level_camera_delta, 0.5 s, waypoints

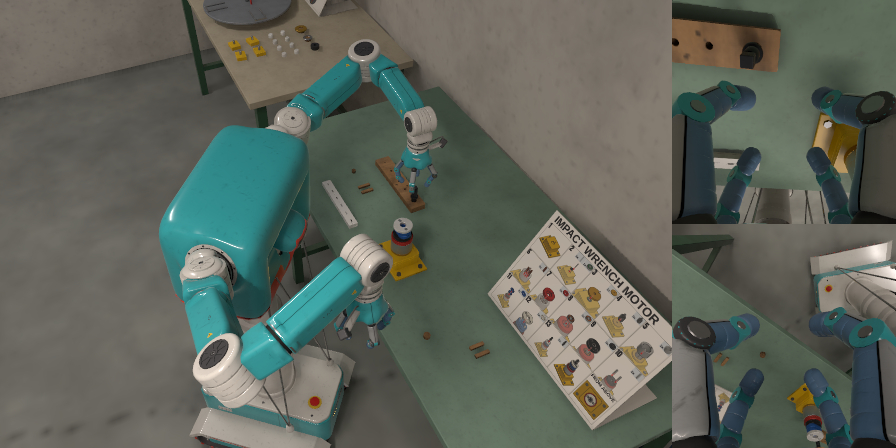R 38 996 645, 0 100 0, -31 0 95, 51, tips 0 -32 123, 33 0 123, 0 32 123, -33 0 123. L 206 1185 1269, 1 100 -1, 96 -1 -27, 57, tips 0 35 123, 35 0 123, 0 -36 123, -35 0 123. Base. Camera 1329, -1 73 68, 100 2 0

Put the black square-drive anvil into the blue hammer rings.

R500500500500500500501i499500500m500500500r500500500 L513541548501504500499i499500500m500500500r501500500
